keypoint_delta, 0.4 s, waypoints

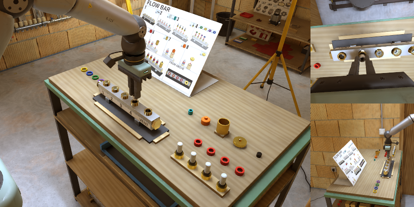R -58 532 775, 0 100 0, -68 0 73, 16. Base. Camera 668, 1 59 80, 100 -2 0

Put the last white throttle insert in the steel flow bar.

R499502500490500511512500489 B500500500
